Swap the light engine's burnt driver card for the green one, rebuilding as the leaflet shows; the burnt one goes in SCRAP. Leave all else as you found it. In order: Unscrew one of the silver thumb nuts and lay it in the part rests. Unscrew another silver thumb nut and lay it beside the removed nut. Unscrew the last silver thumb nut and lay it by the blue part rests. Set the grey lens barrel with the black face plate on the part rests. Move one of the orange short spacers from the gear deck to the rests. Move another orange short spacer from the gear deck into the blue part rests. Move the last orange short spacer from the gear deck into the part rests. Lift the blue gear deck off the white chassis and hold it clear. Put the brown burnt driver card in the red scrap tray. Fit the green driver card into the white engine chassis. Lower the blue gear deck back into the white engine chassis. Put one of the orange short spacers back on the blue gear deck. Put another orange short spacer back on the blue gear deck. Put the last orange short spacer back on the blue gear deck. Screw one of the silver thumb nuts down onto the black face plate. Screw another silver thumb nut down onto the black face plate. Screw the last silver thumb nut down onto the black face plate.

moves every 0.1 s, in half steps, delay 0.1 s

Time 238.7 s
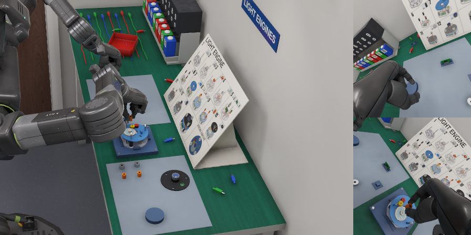C537 R486786620500600500578500563001t515534625i516556626m507544566r490541558l479540553e471718528 L461786683500600500418500442011t515472624i515434625m506457574r490460566l479461559e389722727

R561500413500522500500m500501498r500501499l500501499e483516432
R556514418500522500500e485520438
R554536425500522500500e491528453
R543562438498522501500r499502499l500501499e502538468
R536578449500522500500e507544481
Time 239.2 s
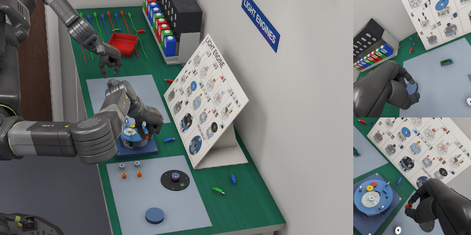C537 R500790600499600500588500547001t515534625i516556626m507545563r490542556l478541551e467722513 L461785683500600500418500442011t515472624i515434625m506457574r490460566l479461559e389722727

R525580462499520498500e512540492
R516572475499516498500
R507550488499510498500
R500534494500506500500
R498518499
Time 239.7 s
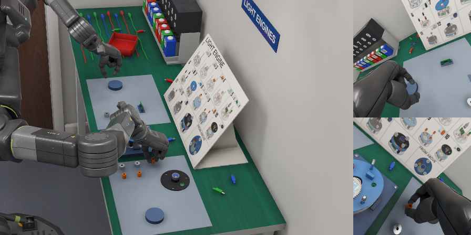C537 R505808593500600500594500534001t515534625i516556626m507545563r490543556l478542551e469732510 L461785683500600500418500442011t515472624i515434625m506457574r490460566l479461559e389722727

hold
R500500500
hold
hold
Rt502509498i501493498
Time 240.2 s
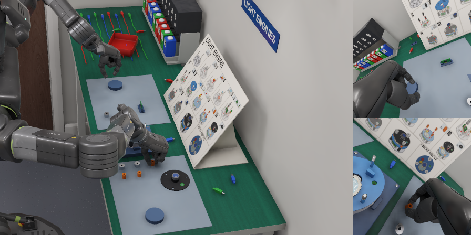C537 R505809593500600500594500534001t515534625i516556626m507545563r490543556l478542551e470733511 L461785683500600500418500442011t515472624i515434625m506457574r490460566l479461559e389722727

Rt500503499i500497499
Rt500499500i500501500
Rt500499500i500501500
Rt500498500i500502500
Rt500498500i500502500
R498498499t500495499i499507499m500500502r500499501l500499501
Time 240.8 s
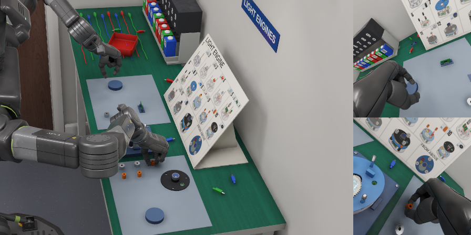C537 R505809593499600500594500534005t515531625i516558626m507545563r490543556l478542551e470733511 L461785683500600500418500442011t515472624i515434625m506457574r490460566l479461559e389722727

Ri499508499m500499505r500499502l501497503
Rt500498500i499506500m500499504r500498506l501498506
Rm500498505r500499504l501499504
R499494498t500501500m500498504r501497504l500500502
R499482498i500499500r500499505l500500502
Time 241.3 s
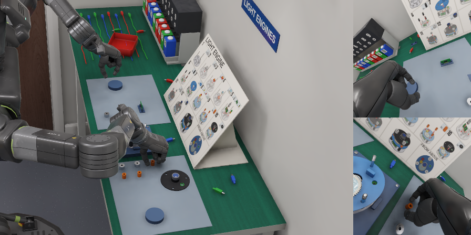C537 R505809593500600500594500534012t515528625i515566626m507543569r490541561l478540556e470734511 L461785683500600500418500442011t515472624i515434625m506457574r490460566l479461559e389722727

R498464501m499500502
R492444510500504500500m499501502e496466507
R489428520500508500500l500500502e495456518
R483420536500510500500m500501502r500500501e499452534
R478422548500512500500l501500501e502452545
